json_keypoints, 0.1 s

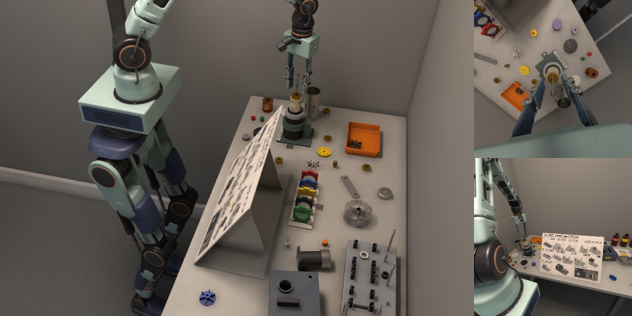R 476 238 214, 0 0 -100, -94 35 0, 44. Base. Camera 697 -1123 1109, -22 71 -66, 95 30 0
{"arm": {"points": [475.6, 238.5, 333.5, 505.7, 227.4, 213.6, 446.1, 249.6, 213.4]}, "base": [0.0, 0.0, 0.000]}

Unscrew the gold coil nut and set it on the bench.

{"arm": {"points": [474.6, 238.2, 315.5, 504.2, 225.8, 195.6, 445.7, 250.6, 195.4]}, "base": [0.1, 0.2, 0.000]}
